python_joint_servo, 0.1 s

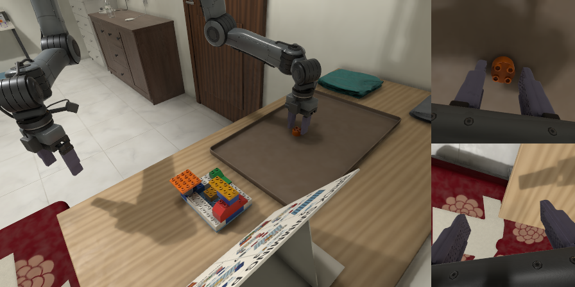R joints 9 -2 -6 87 -8 -97 45, 483 -180 139, 0 0 -100, 50 87 -1, 94. L joints -2 6 48 78 -33 -80 -72, 300 540 35, 0 0 -100, 82 57 0, 44. Torso joints 583. Base. Camera 1018 210 560, -79 3 -61, 10 99 -7
right.servo_j([0.164, -0.033, -0.113, 1.522, -0.141, -1.694, 0.780])
right.gripper.move(0.094)
left.servo_j([-0.032, 0.113, 0.845, 1.357, -0.573, -1.395, -1.249])
left.gripper.move(0.044)
torso.move(0.583)
base.move(0.000, 0.000, 0.000)

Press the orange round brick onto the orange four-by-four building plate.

left.servo_j([-0.036, 0.129, 0.821, 1.320, -0.557, -1.361, -1.246])
left.gripper.move(0.022)
